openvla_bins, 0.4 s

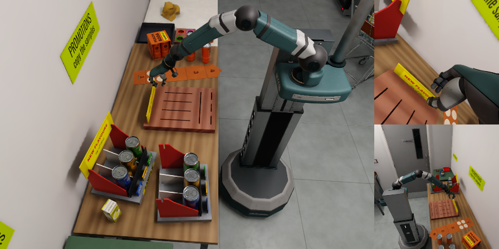R -150 -216 1456, 5 57 82, -99 -5 9, 21, tips 15 29 124, 24 65 125, 6 65 125. Base. Camera 2110, -1 -62 -78

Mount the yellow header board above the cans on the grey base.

94 145 166 138 116 122 54 128 128 128 128 128 128 128 128 128 128 128 128
